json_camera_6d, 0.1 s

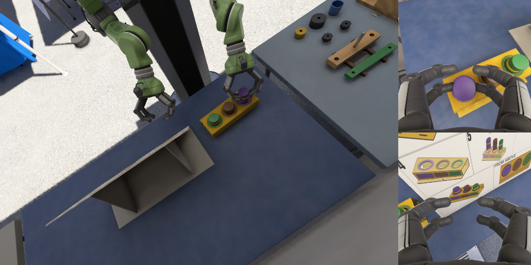R -142 -46 649, 21 89 42, -97 13 20, 42, tips 18 -29 131, 18 29 130, -18 29 131, -18 -29 131. L 164 -125 642, 28 87 40, -96 24 15, 23, tips 18 20 130, 18 -19 130, -18 -24 132, -18 24 132. Base. Camera 655, -23 -36 -90
{"right": {"position": [-0.142, -0.046, 0.649], "rotation": [-0.123, 0.446, -0.887, -0.971, 0.133, 0.201], "gripper": 0.042, "thumb": [0.018, -0.029, 0.131], "index": [0.018, 0.029, 0.130], "middle": [-0.018, 0.029, 0.131], "ring": [-0.018, -0.029, 0.131]}, "left": {"position": [0.164, -0.125, 0.642], "rotation": [-0.030, 0.429, -0.903, -0.958, 0.244, 0.148], "gripper": 0.023, "thumb": [0.018, 0.020, 0.130], "index": [0.018, -0.019, 0.130], "middle": [-0.018, -0.024, 0.132], "ring": [-0.018, 0.024, 0.132]}, "base": [0.000, 0.000, 0.000]}

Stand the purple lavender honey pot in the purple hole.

{"right": {"position": [-0.142, -0.046, 0.649], "rotation": [-0.123, 0.445, -0.887, -0.971, 0.133, 0.201], "gripper": 0.042, "thumb": [0.019, -0.030, 0.131], "index": [0.018, 0.029, 0.130], "middle": [-0.018, 0.029, 0.131], "ring": [-0.018, -0.029, 0.131]}, "left": {"position": [0.167, -0.119, 0.656], "rotation": [-0.031, 0.428, -0.903, -0.959, 0.244, 0.148], "gripper": 0.023, "thumb": [0.018, 0.020, 0.130], "index": [0.018, -0.020, 0.130], "middle": [-0.018, -0.002, 0.120], "ring": [-0.018, 0.003, 0.121]}, "base": [0.000, 0.000, 0.000]}
